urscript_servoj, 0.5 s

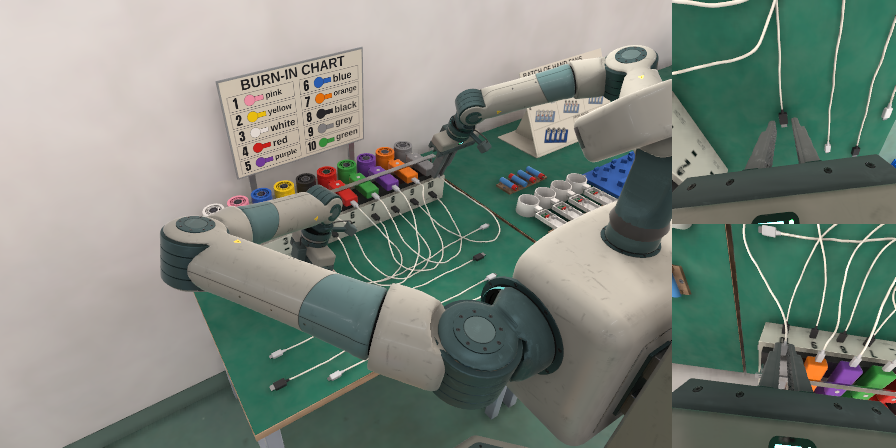R joints 110 41 -117 101 -99 62 -118, 713 -251 929, 38 0 -92, -1 100 0, 12. L joints 98 40 -113 112 -97 88 -19, 557 280 838, 0 29 -96, -100 0 0, 29. Torso joints 644. Base. Camera -161 535 1657, 70 -35 -62, -48 -87 -5
servoj([1.9126, 0.7156, -2.0507, 1.7677, -1.7253, 1.0735, -2.0517]) # right
rq_move(231) # right
servoj([1.7079, 0.7041, -1.9649, 1.9465, -1.6852, 1.5307, -0.3238]) # left
rq_move(197) # left
set_torso([0.644])
set_base([0.000, 0.000, 0.0000])

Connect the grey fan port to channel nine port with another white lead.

servoj([1.8997, 0.6983, -2.0435, 1.7182, -1.7140, 1.0663, -2.0822]) # right
rq_move(255) # right
servoj([1.7049, 0.7014, -1.9654, 1.9405, -1.6852, 1.5291, -0.3268]) # left
set_base([0.000, 0.000, -0.0003])
